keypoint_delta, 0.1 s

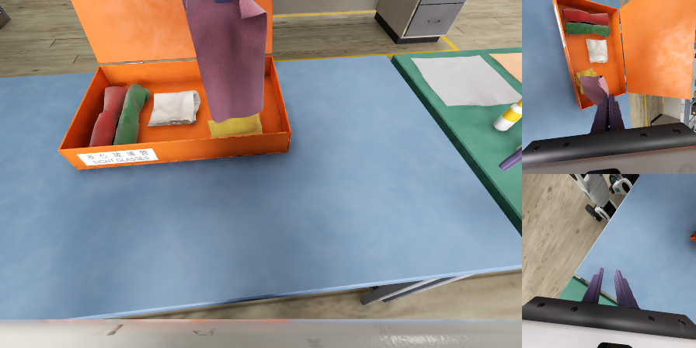R 358 264 192, 0 100 0, -55 0 83, 27. L -51 120 383, -6 83 56, -9 -56 82, 3. Base. Head 0 55. Camera 461, 0 82 57, 100 0 0

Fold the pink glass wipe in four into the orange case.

L500500500501502496500497503
